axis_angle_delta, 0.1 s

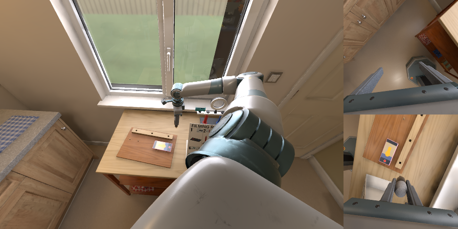R 437 -530 997, 0 0 -100, 69 -73 0, 34. L 463 332 1058, 0 0 -100, 0 -100 0, 128. Base. Head -51 47. Camera 105 -63 1673, 43 -53 -73, -78 -63 0

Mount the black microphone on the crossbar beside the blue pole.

right position: -3.0 -4.2 4.5; rotation: 0.10 0.11 0.99 0.5; gripper: 2.4
left position: 0.0 0.0 0.0
base: 0.0 0.0 0.0
head: 0.1 0.0
